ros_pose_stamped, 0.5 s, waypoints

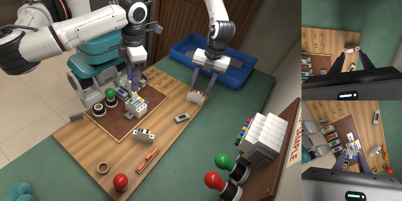R 403 -123 181, 0 -1 -100, 91 -41 0, 44. L 562 129 114, 0 0 -100, 94 33 0, 57. Base. Camera 765 -440 613, -43 52 -74, 71 70 8
right_pose: {position: {x: 0.4032, y: -0.1228, z: 0.1808}, orientation: {x: 0.839, y: 0.543, z: -0.002, w: 0.002}}
right_gripper: {position: 0.0439}
left_pose: {position: {x: 0.5618, y: 0.1294, z: 0.1144}, orientation: {x: -0.578, y: -0.816, z: -0.002, w: 0.002}}
left_gripper: {position: 0.0573}
base: {forward: 0.0000, left: 0.0000, turn_left: 0.000}

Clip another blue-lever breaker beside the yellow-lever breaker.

right_pose: {position: {x: 0.4118, y: -0.0645, z: 0.1539}, orientation: {x: 0.675, y: 0.737, z: 0.000, w: 0.002}}
right_gripper: {position: 0.0345}
left_pose: {position: {x: 0.5610, y: 0.1294, z: 0.1142}, orientation: {x: -0.580, y: -0.815, z: -0.003, w: 0.001}}
base: {forward: -0.0001, left: 0.0000, turn_left: 0.000}
